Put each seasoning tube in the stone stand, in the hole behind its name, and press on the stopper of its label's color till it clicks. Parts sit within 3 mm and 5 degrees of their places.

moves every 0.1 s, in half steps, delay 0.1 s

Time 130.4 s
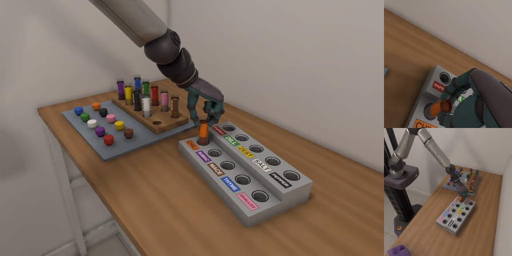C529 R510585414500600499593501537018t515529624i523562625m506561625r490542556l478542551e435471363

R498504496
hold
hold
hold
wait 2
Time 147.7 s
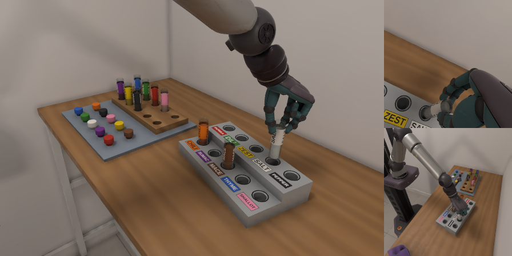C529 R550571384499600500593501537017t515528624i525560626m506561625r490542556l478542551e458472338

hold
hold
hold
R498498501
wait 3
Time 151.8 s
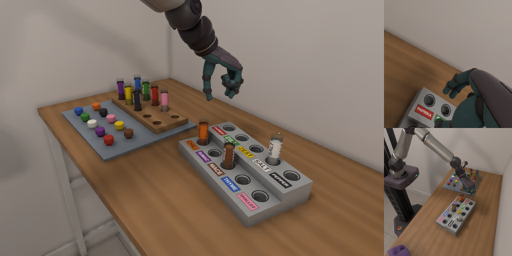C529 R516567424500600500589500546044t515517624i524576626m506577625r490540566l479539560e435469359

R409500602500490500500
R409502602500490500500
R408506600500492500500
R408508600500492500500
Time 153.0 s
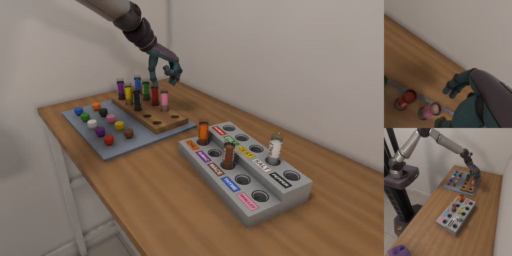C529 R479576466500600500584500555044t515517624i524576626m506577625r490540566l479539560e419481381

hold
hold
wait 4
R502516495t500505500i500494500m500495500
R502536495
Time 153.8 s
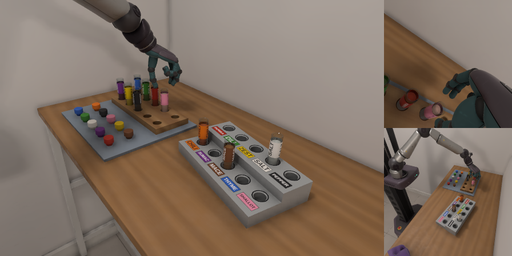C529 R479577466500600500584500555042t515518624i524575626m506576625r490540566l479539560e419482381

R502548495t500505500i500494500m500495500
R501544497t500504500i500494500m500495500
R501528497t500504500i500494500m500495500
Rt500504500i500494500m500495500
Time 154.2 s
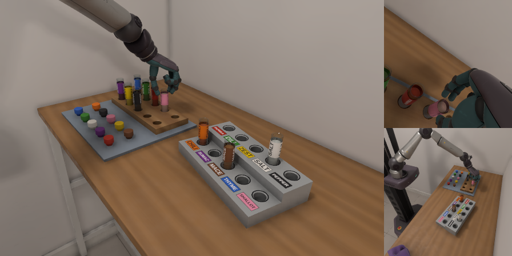C529 R479584466500600500584500555029t515524625i524567626m506569625r490540566l479539560e419485384

Rt500505500i500494500m500495500
Rt500505500i500494500m500495500
Rt500501500i500498500m500495500
Ri500499499m500494500
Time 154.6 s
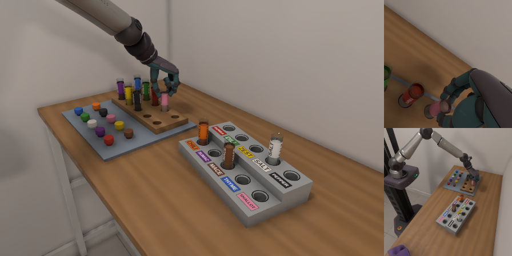C529 R480585466500600500584500555021t515527625i524563626m506563626r490540566l479539560e419485384

R499500498m500494500
Rt501511497i499493498m500497498r500500499l500500499
Rt501519495i498490498m500495497r500500497l501500497
Rm500496497
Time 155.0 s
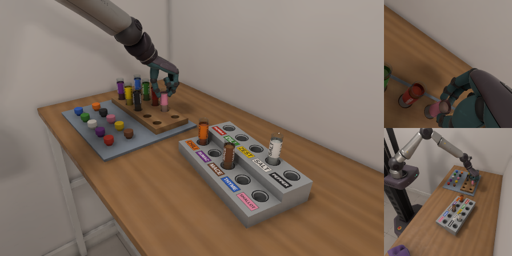C529 R479585466500600500584500555019t515527624i524561626m506561625r490540565l479539558e419485384

Rt502518495i498490497m499493497r500500497l501501497
R500494496r500500497l501501497
R500478496
R502454495i499489496r500500497l500500498
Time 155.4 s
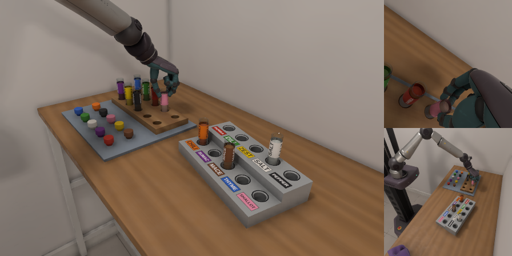C529 R479584466500600500584500555018t514528624i524561626m506561625r490540561l479540555e419485384

R510424479
R522406459t502518495r500501497l500500498
R539404428500502500500
R552416405500504500500
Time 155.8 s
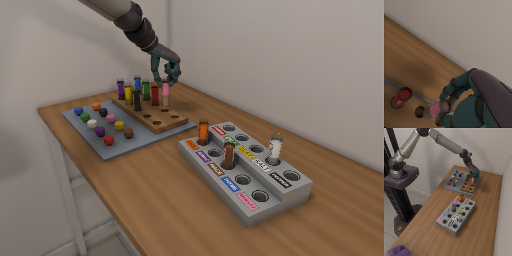C529 R482573462500600500584500555018t514528624i525561626m505560625r490541558l479540553e419480379

R562434389498506501500t504517495i497490497r499501498l500501499
R564446381499506503500
R567456377501506502500
R568462375500506500500i498489496r500502499l500501499
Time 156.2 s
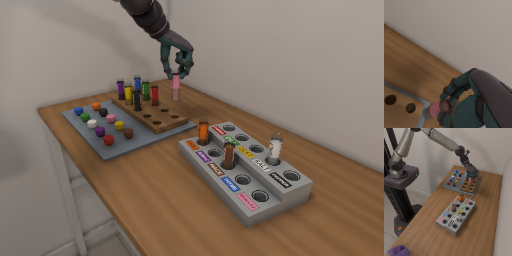C529 R493561442500600500586500552018t515528624i524562626m505560625r490542556l478541552e423467363

R569468372500508500500
R569472372500508500500
R570476371500508500500
R570478371500508500500
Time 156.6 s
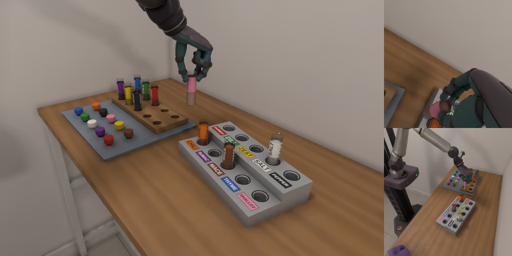C529 R503557423500600500588500548018t515528624i525561626m505560625r490543556l478542551e425462353

R570482371498508501500
R570486371498508501500
R570492371500508500500
R570496371500508500500
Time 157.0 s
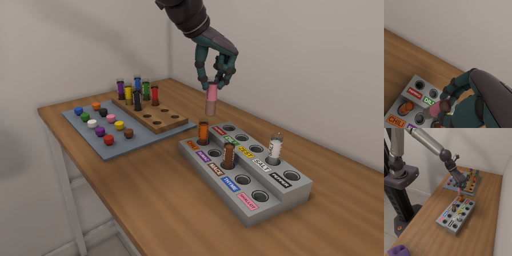C529 R517554399500600500590501544018t515528624i525561626m505560625r490543556l478542551e430458340

R570504371500508500500
R571514373500508500500
R569530376500506500500
R564548381500506500500
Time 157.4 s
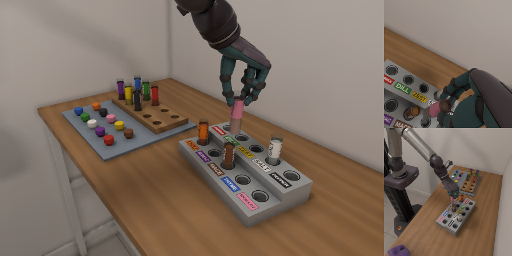C529 R529556378499600500592501540018t515528624i525561626m505560625r490543556l478542551e436458332

R556574394499506498500i497488496m501495498
R545594413t503518495i497487496m501494497
R530598441t503519495
R516588467t503521494i497485495m500492497
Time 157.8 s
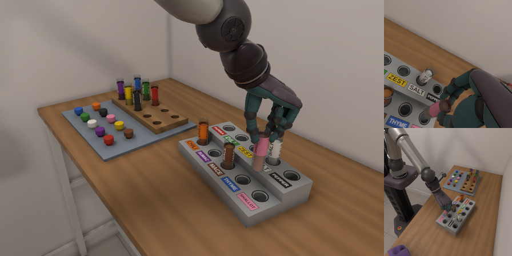C529 R537570362500600499593500537018t515528624i524561626m507560625r490543556l478542551e448463327

R506556486t503517496i497488496m499495498
hold
Rt503517495
R497500499
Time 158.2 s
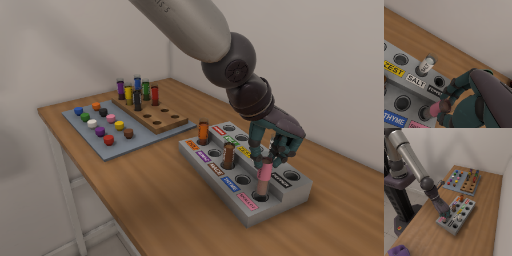C529 R538577360500600500593500537018t515528625i523561626m505560625r490543556l478542551e453465326

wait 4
R497498499
hold
hold
R498506501
R499514503
R501522502
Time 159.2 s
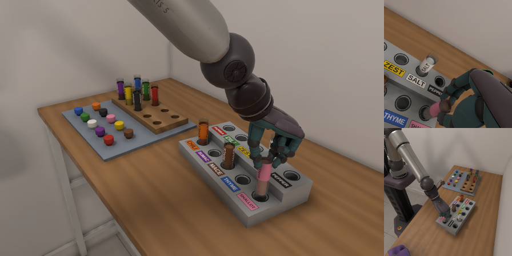C529 R538578361500600499593500537018t515528625i523561626m505560625r490543556l478542551e453466326

R500526500
R499528498
R498530496
R498526496
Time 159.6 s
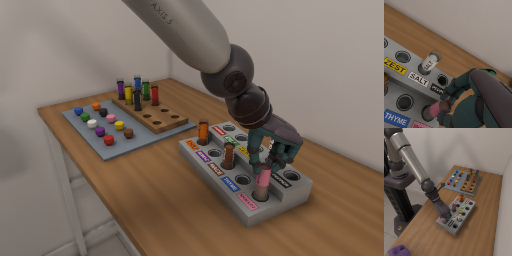C529 R538582361500600499593500537018t515528625i523562626m505560625r490543556l478542551e456468327

R501520497t502516495i498487495m501495498
hold
R499504498
hold
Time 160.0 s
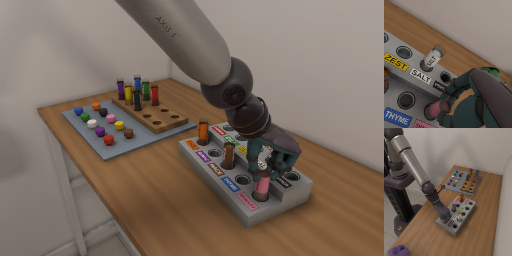C529 R539586361500600499593500537018t514528624i524561626m506560625r490543556l478542551e458469327

R497500499
hold
hold
R497498499t502509498i499494498m500498499
R499494498t501500500i500500501m500499500
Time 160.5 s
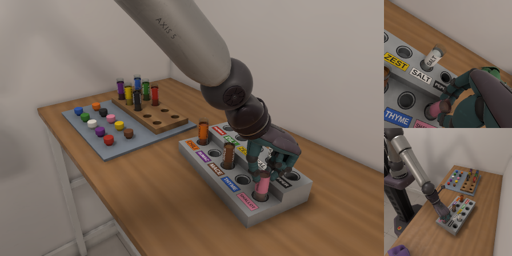C529 R539586361500600499593500537018t514527624i524561626m507560625r490543556l478542551e458469327

Rt500498500i500502500m500502500
Rt500496500i500504500m500504500
Rt500491500i500512499m500513500r500499502l500499501
Rt500488500i500515499m500515500r500496504l501497503
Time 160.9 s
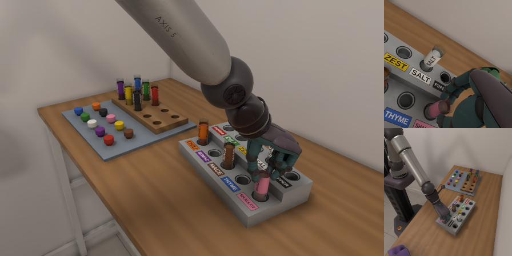C529 R539585361500600499593500537025t514524625i524564626m507564625r490543556l478542551e458469327

Rt500494500i500510500m500511500r500499505l501498505
Rr500499503
Rt501502500r500501505l500500502
R497484499l500501503
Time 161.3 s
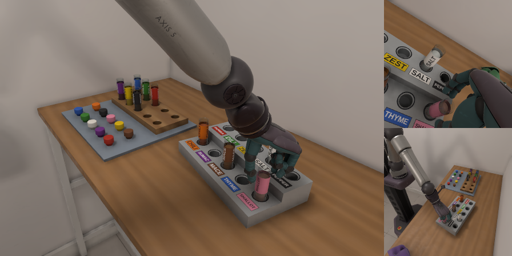C529 R539585361500600499593500537045t514516625i524577626m507577625r490541561l479539556e458469327

R498460501
R483440520r500500502l500500503
R459438551
R432452582501498502500r500499501
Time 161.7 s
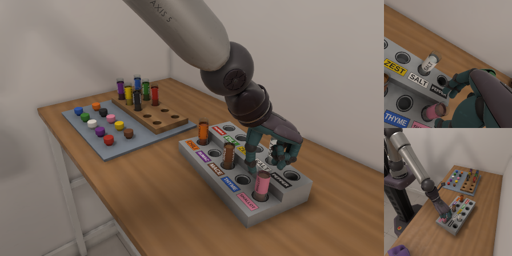C529 R538579362500600500593500537044t515517625i524577626m507577625r490541565l478540559e455466327

R419466601501496502500r500499501
R415476605500494500500
R413482606500494500500
R412486609500494500500
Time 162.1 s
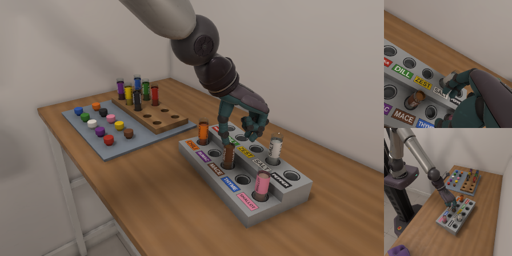C529 R523573381500600500592500540044t515517625i524577626m507577625r490540566l478539559e439461340

R412488609500494500500
R412490609500492500500
R411492607500492500500
R412494609500492500500
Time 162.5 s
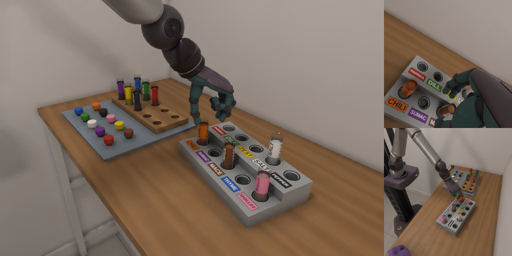C529 R508571400500600500590500543044t515517625i524577626m507577625r490540566l478539559e427462351

R414494608500492500500
R414494608500492500500
R413494606500492500500
R411496607500492500500
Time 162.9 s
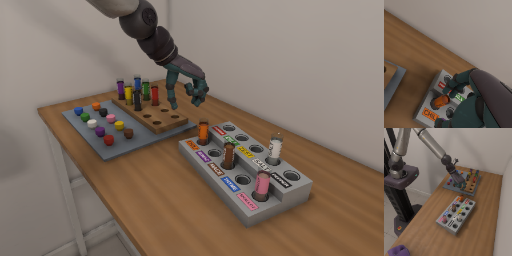C529 R494571418500600500588500547044t515517625i524577626m507577625r490540566l478539559e416464361

R411496607500492500500
R414496608502492499500
R413498606500492500500
R413500606
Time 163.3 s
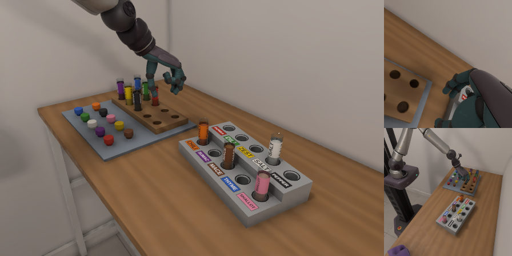C529 R479570437500600500586500551044t515517625i524577626m507577625r490540566l478539559e406469368

R413502606500494500500
R413506606502494499500
R413512606503494501500
R423520594
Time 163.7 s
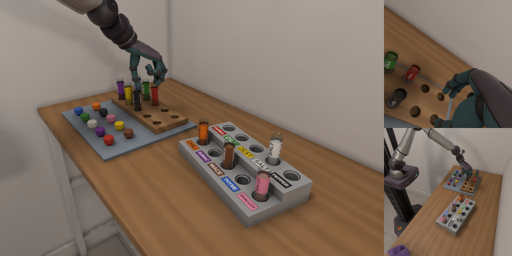C529 R465571456500600500584500554044t515517625i524577626m507577625r490540566l478539559e398476376

R438528575
R458526549
R479516524
hold
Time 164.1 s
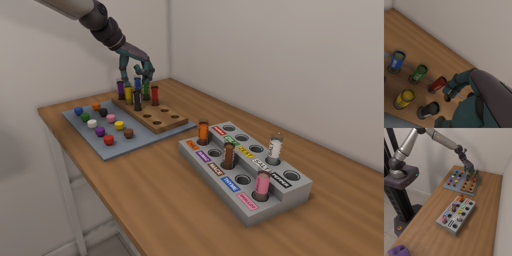C529 R456576466500600500584500555044t515517625i524577626m507577625r490540566l478539559e394482382

hold
R499498498
hold
R499502498t500505500i500493500m500495500
R501518497
R503536496t500505500i500493500m500495500
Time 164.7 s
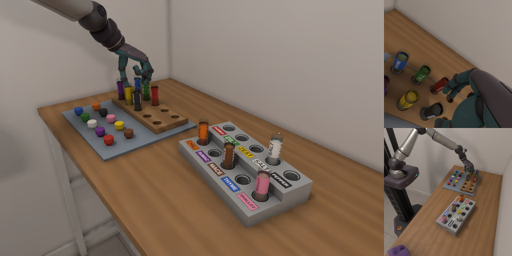C529 R456576467500600500584500555042t515518625i524575626m507576625r490540566l478539559e394483382

R502546495t500505500i499493500m500495500
R500544496t500505500i500493500m500495500
R500528496t500505500i500493500m500495500
R501514497t500505500i500493500m500495500
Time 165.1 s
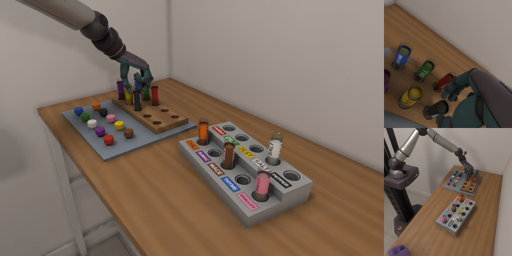C529 R456583467500600500584500555027t515525625i524565626m507569625r490540566l478539559e394486384

R501504497t500505500i500493500m500495500
Rt500501500i500497499m500495500
Rt500506498i499495498m500498499l501500500
Rt501515495i498492497m499495497r500500498l501500498
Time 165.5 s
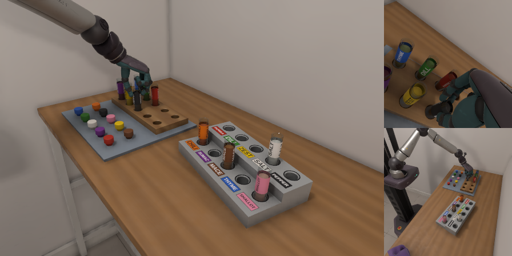C529 R456585467500600500584500555020t515527625i524559626m507563626r490540566l478539559e394487385

Rt502524492i498489496m499492496r500500497
Rt503524492i498488496m499490496l501500497
Rr500500497
Ri497487496r500500497l501500498
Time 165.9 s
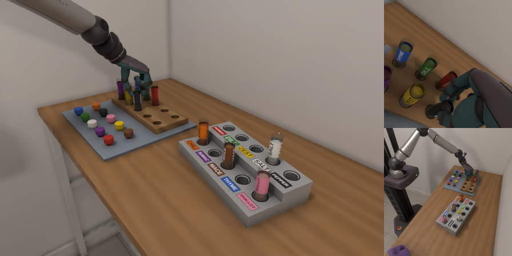C529 R456585467500600500584500555017t515530624i525559626m506564625r490540564l479539557e394487385

Rt502522493m500489496r500500497l500500498
Rr500500497l500500498
R500498496
R502498495m500489495r500501497l500501498
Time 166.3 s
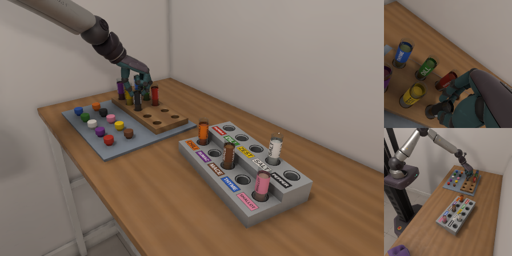C529 R456585467500600500584500555016t515530624i525558626m505564625r490540560l479539554e394487385

hold
hold
Rr499501499l500501499
hold
hold
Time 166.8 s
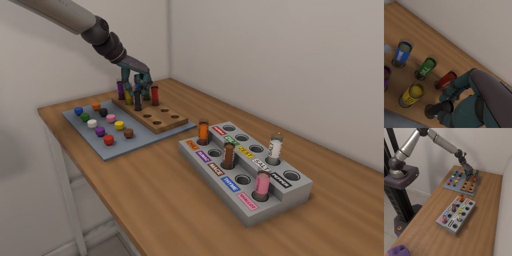C529 R456585466500600500584500555016t515530624i524558626m505564625r490541557l478541552e394487385

R500478496i497488495r500501499l500501499
R503458494
R524436476
R546426454
R570428432500502500500
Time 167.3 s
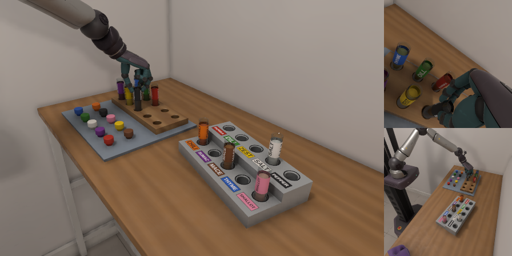C529 R458578465500600500584500555016t515530624i524557626m505564625r490542556l478542551e396481381

R584436418500504500500
R591446410
R594452408500504500500
R597456405499506498500
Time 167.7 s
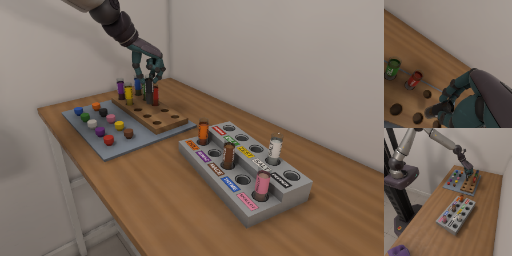C529 R472568451500600500585500553016t515530624i524557626m505564625r490542556l478542551e404472372

R597460405
R597462405500506500500
R599464404500506500500
R599466404500508500500
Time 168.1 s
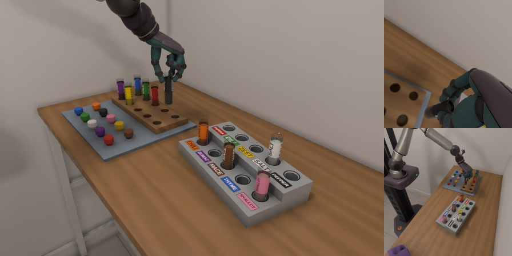C529 R487562438500600500586500551016t515530624i524557626m505564625r490542556l478542551e410467365

R599468404500508500500
R599468404500506500500
R599470404500506500500
R600470401500506500500
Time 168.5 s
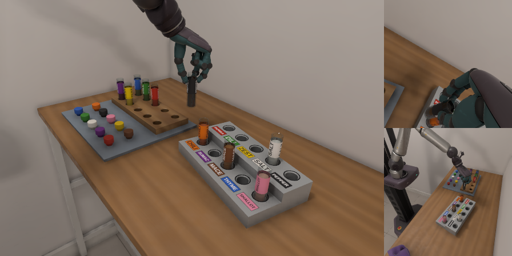C529 R505556420500600500588500547016t515530624i524557626m505564625r490542556l478542551e422462355

R600472401500508500500
R600474403500508500500
R600480403500506500500
R600484403500506500500
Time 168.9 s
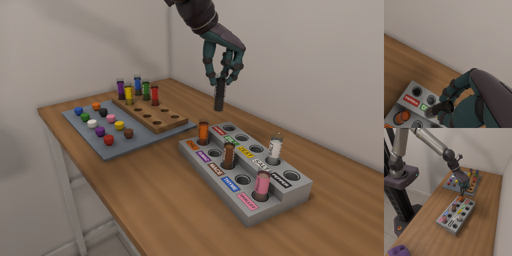C529 R522552404500600500590500543016t515530624i524557626m505564625r490542556l478542551e431461349

R601488400500506500500
R601492400500506500500
R600500401502506499500
R599516404502506499500
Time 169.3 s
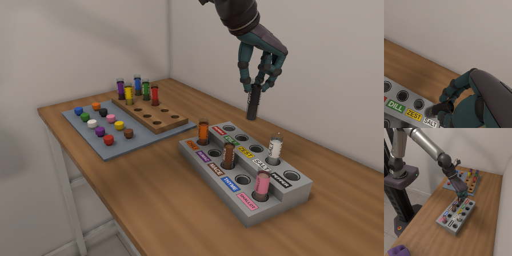C529 R539550387499600500591501540016t515530624i524557626m505564625r490542556l478542551e442463343

R592534409
R574566425499504498500
R553592445499504498500
R527598470
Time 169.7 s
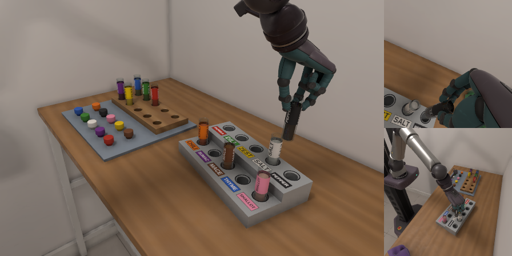C529 R554557373500600500592500538016t515530624i524557626m505564625r490542556l478542551e454469339

R511588486
R502556495
hold
hold
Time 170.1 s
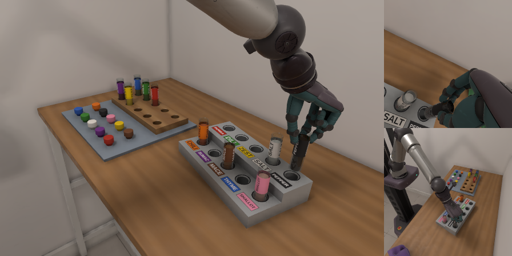C529 R557570371500600500593500537016t515530624i524557626m505564625r490542556l478542551e459473339

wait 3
R497498499
R496498500
hold
hold
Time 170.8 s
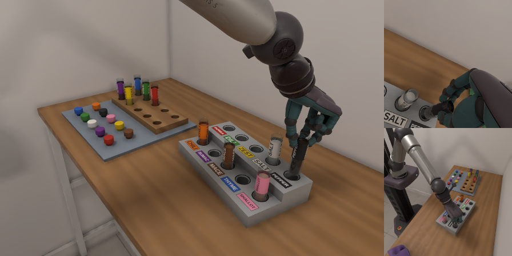C529 R557571371500600500593500537016t515530624i524557626m505564625r490542556l478542551e459473339

hold
R497506504
R497514506
R497522506
R497526504
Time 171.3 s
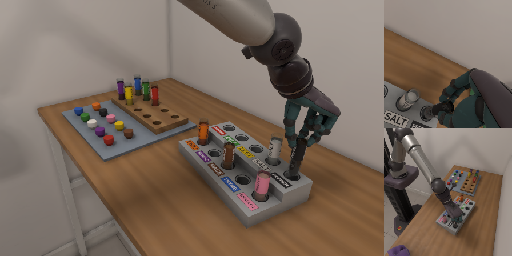C529 R557573371500600500593500537016t515530624i524557626m505564625r490542556l478542551e460474340

R498530501
R497530499
R497526499
R497518499
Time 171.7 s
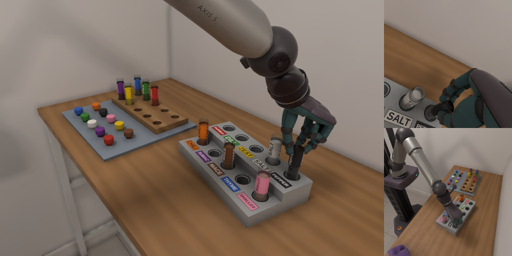C529 R556577372500600500593500537016t515530624i524557626m505564625r490542556l478542551e462475340

hold
R497504499
hold
hold
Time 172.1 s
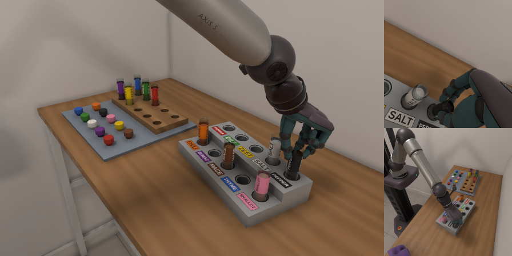C529 R556580372500600500593500537016t515530624i524557626m505564625r490542556l478542551e463476340

R500496500t502511497i498494498m500494498
R500494500t501500500i500500501m500499500
Rt500498500i500502500m500502500
Rt499496500i500504500m500504500
Rt499491500i500515499m500511500r500499502l500499501
